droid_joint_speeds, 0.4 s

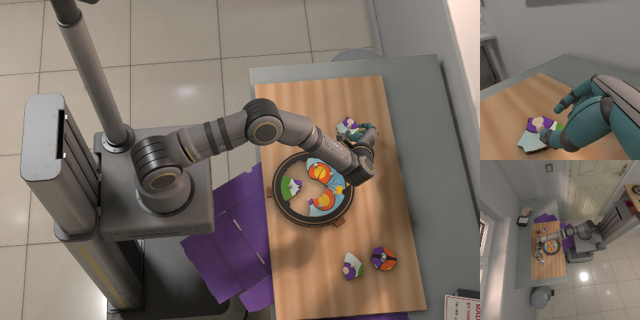R joints -16 73 -26 68 -78 -67 114, 583 185 828, -32 69 -65, 91 42 -1, 16, tips 13 19 104, 13 59 106, 5 37 62. Torso joints 567. Base. Camera 247 -712 2503, 0 44 -90, 100 -7 -3

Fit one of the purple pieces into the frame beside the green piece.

[0.01, 0.06, 0.01, -0.09, 0.00, 0.00, 0.03, 0.80, 0.000, 0.000, 0.000, 0.000, 0.000, 0.000, 0.000, 0.000, 0.000, 0.000, 0.000, 0.000, 0.000]
